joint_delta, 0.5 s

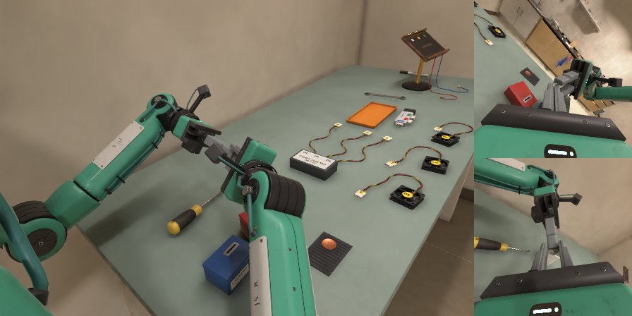R joints 5 26 -19 119 -116 38 -86, 558 -91 1003, 61 77 -17, 55 -27 79, 23. L joints 25 -7 -11 89 -108 91 -30, 571 -76 999, -11 -96 -26, -83 -5 56, 1. Torso joints 713. Camera 119 -414 1320, 70 50 -51, 54 -84 -8

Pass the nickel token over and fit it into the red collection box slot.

R499503501500505499498523 L499501500501501501501499
